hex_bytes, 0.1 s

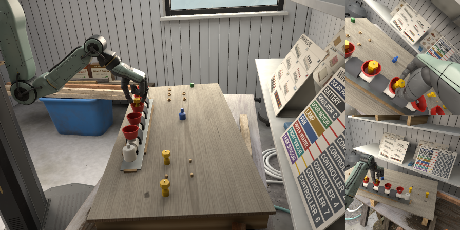R -172 411 1004, 0 100 0, 100 0 2, 16, tips 19 31 148, 22 77 150, 8 54 84, -14 50 74. Base. Camera 1264, -3 44 90, 100 7 0

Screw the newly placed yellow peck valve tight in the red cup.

800800800800800800EB77A98327FA8427CE7FA800800800800800800800800800
